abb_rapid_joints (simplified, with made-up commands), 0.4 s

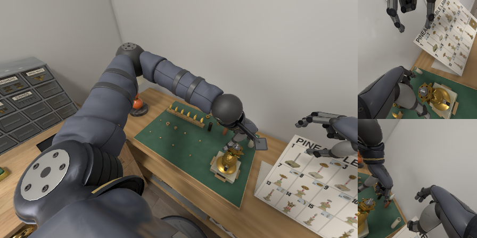R joints 64 57 -51 129 63 -49 27, 504 -96 326, 36 36 -86, 62 61 50, 59, tips 15 10 125, 24 83 125, 7 84 125, -10 40 66, -22 39 59. L joints 105 38 -104 127 60 -64 71, 460 48 217, 2 0 -100, -89 46 -2, 68, tips 15 11 123, 15 -100 125, 6 -44 75, -10 -40 66, -22 -39 60. Torso joints 658. Base. Camera 113 51 612, 55 44 -71, 63 -78 0
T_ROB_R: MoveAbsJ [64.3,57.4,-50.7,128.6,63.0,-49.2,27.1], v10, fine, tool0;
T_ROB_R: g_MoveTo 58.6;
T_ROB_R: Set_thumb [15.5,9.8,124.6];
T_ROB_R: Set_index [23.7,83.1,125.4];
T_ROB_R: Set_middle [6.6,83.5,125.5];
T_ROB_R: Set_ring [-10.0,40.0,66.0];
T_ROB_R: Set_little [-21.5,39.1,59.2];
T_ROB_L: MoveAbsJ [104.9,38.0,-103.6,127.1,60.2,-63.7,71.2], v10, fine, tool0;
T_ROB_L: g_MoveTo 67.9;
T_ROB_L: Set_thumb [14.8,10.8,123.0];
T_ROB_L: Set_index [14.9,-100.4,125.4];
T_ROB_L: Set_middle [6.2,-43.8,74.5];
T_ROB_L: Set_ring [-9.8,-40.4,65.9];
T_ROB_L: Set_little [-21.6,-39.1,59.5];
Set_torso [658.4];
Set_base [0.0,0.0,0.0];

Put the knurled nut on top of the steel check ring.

T_ROB_R: g_MoveTo 58.4;
T_ROB_R: Set_thumb [15.6,10.4,124.5];
T_ROB_R: Set_index [23.6,82.6,125.4];
T_ROB_R: Set_middle [6.6,83.0,125.5];
T_ROB_R: Set_ring [-10.0,40.0,65.9];
T_ROB_R: Set_little [-21.3,39.1,59.2];
T_ROB_L: MoveAbsJ [104.5,42.8,-104.0,120.9,61.6,-63.2,67.3], v200, fine, tool0;
T_ROB_L: g_MoveTo 40.8;
T_ROB_L: Set_thumb [15.0,-7.9,124.5];
T_ROB_L: Set_index [15.0,-78.7,125.3];
T_ROB_L: Set_middle [6.2,-43.8,74.4];
T_ROB_L: Set_ring [-9.9,-40.2,65.5];
T_ROB_L: Set_little [-21.4,-39.1,59.6];
